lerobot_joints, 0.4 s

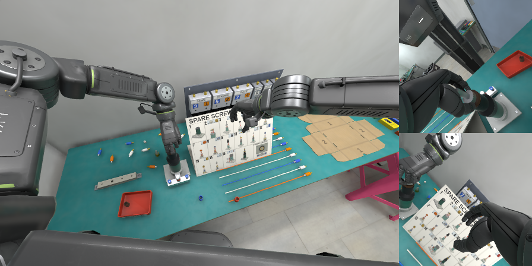R joints 115 49 -115 128 66 -52 59, 462 -101 331, 0 0 -100, 86 50 0, 40, tips 12 13 105, 20 66 105, 5 65 105, -8 34 56, -18 33 50. L joints 105 30 -131 92 141 -73 -123, 425 141 218, 1 0 -100, 94 34 1, 22, tips 12 -22 104, 20 -57 105, 5 -57 104, -8 -34 55, -18 -33 50. Torso joints 788. Base. Head 4 52. Camera 130 5 701, 61 5 -79, 8 -100 0
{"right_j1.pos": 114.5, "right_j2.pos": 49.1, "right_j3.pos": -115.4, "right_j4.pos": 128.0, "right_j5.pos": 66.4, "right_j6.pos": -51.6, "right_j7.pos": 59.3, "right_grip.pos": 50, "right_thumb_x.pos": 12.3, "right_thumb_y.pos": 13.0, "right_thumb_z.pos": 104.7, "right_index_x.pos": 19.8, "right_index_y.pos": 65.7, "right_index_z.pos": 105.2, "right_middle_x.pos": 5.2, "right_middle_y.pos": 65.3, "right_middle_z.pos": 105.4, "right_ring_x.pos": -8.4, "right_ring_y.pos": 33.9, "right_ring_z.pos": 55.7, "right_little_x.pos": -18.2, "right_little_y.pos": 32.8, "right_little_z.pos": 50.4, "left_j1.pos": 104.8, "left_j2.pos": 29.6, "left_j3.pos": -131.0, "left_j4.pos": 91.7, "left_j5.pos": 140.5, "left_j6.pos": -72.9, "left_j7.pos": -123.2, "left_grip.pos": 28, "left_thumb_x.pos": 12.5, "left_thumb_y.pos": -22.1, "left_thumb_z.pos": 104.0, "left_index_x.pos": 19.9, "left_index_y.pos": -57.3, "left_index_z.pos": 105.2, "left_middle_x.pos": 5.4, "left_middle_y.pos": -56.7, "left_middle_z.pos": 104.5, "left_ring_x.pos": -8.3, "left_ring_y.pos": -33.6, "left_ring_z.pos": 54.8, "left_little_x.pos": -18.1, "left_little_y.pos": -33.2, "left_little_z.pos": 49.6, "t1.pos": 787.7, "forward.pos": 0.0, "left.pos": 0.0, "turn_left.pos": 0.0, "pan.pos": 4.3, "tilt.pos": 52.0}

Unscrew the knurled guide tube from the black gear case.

{"right_j1.pos": 114.7, "right_j2.pos": 49.0, "right_j3.pos": -115.4, "right_j4.pos": 128.0, "right_j5.pos": 66.6, "right_j6.pos": -51.6, "right_j7.pos": 59.2, "right_grip.pos": 49, "right_thumb_x.pos": 12.3, "right_thumb_y.pos": 13.2, "right_thumb_z.pos": 104.9, "right_index_x.pos": 19.8, "right_index_y.pos": 65.8, "right_index_z.pos": 105.5, "right_middle_x.pos": 5.1, "right_middle_y.pos": 65.5, "right_middle_z.pos": 105.4, "right_ring_x.pos": -8.4, "right_ring_y.pos": 33.8, "right_ring_z.pos": 55.3, "right_little_x.pos": -18.0, "right_little_y.pos": 32.9, "right_little_z.pos": 50.5, "left_j1.pos": 103.0, "left_j2.pos": 50.5, "left_j3.pos": -125.7, "left_j4.pos": 108.4, "left_j5.pos": 129.5, "left_j6.pos": -42.9, "left_j7.pos": -71.5, "left_grip.pos": 8, "left_thumb_x.pos": 13.6, "left_thumb_y.pos": -34.0, "left_thumb_z.pos": 100.2, "left_index_x.pos": 19.0, "left_index_y.pos": -50.2, "left_index_z.pos": 103.9, "left_middle_x.pos": 5.5, "left_middle_y.pos": -50.5, "left_middle_z.pos": 103.3, "left_ring_x.pos": -8.2, "left_ring_y.pos": -33.6, "left_ring_z.pos": 51.0, "left_little_x.pos": -17.7, "left_little_y.pos": -33.2, "left_little_z.pos": 46.5, "t1.pos": 786.9, "forward.pos": 0.0, "left.pos": -0.1, "turn_left.pos": 0.0, "pan.pos": 4.4, "tilt.pos": 52.0}
